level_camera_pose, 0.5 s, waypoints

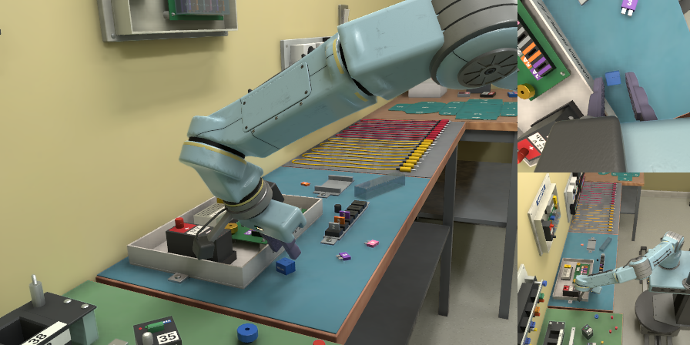R 10 304 675, 38 87 33, 66 0 -75, 29. Base. Camera 342, -2 27 96, 100 6 0
R503576419538587533566500425029 B500500500

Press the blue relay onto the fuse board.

R503582419538587533566500425029 B500499500
